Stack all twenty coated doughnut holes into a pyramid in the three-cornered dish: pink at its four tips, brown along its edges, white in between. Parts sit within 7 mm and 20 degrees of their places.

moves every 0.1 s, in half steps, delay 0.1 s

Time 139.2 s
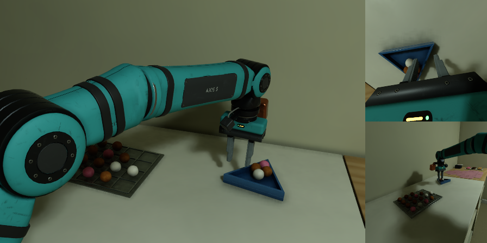C526 R538628458500600500407500538039

R347496529500478500500
R347496529502478501500
R346498531502478501500
R346498531502476501500
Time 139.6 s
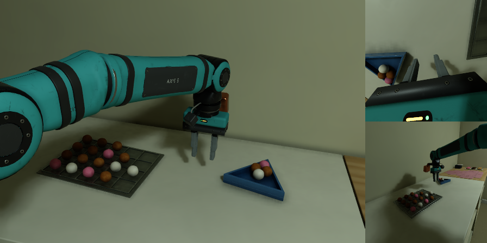C526 R514628463500600500404500526039

R347498529500476500500
R347496529500476500500
R347496529499478502500
R350498528501478503500
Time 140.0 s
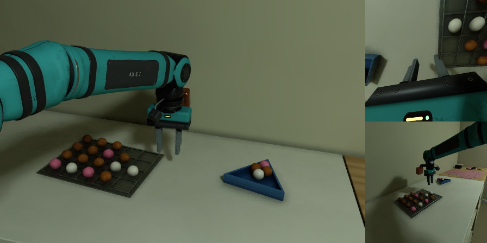C526 R491628467501600500401501514039

R359502525501478503500
R375506524502478501500
R401514517500480500500
R429516512500484500500
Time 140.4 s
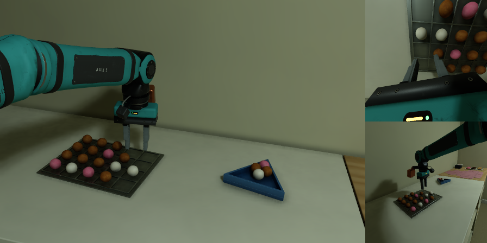C526 R470629471500600500400500502039

R459514506
hold
R494500498502498501500
R499498497
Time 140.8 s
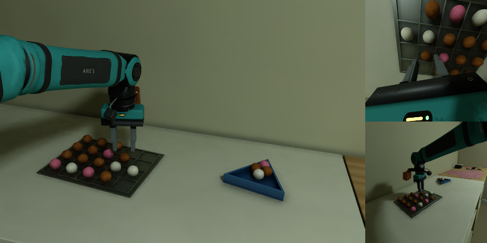C526 R465631472500600500400500498039

hold
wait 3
R502496497
hold
hold
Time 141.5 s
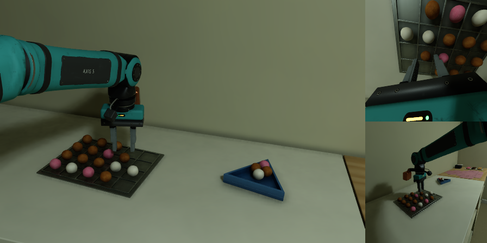C526 R465631472500600500400500497039

R502498497
hold
hold
R501516498
R499534497
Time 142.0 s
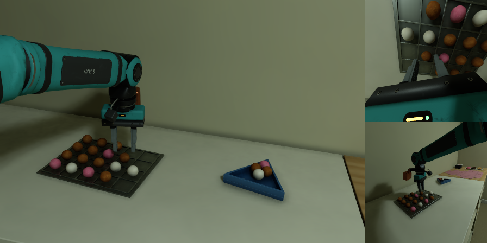C526 R465631472500600500400500497039

R499546497
R499542497
R499526497
hold
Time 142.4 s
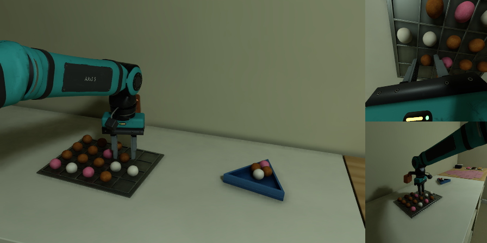C526 R465638472500600500400500497039

hold
R499498497500500500497
hold
R501498498500500500497
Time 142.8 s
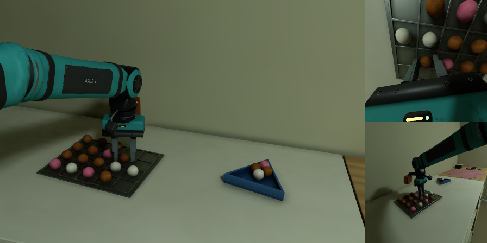C526 R465639472500600500400500497036

hold
R501496498500500500497
hold
R499496497500500500497
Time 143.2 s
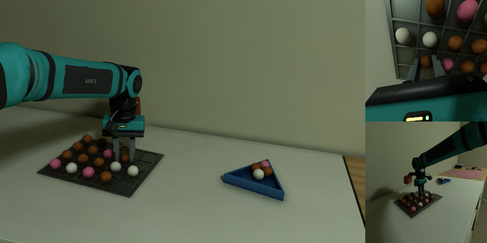C526 R465639472500600500400500497030

hold
hold
hold
R504476498
R511454495
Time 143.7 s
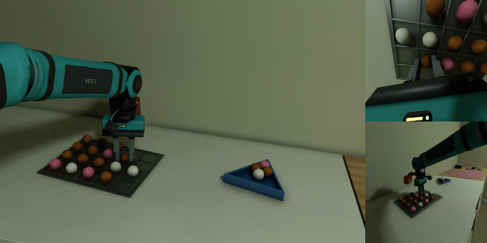C526 R465639472500600500400500497027

R536436490500496500500
R563432482500492500500
R596444476500486500500
R621458471500482500500
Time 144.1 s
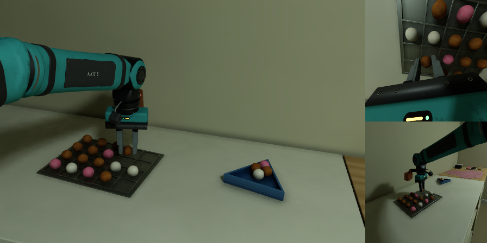C526 R471630471500600500400500495027

R636472467500480500500
R643482467500478500500
R645490465500478500500
R646494464500478500500
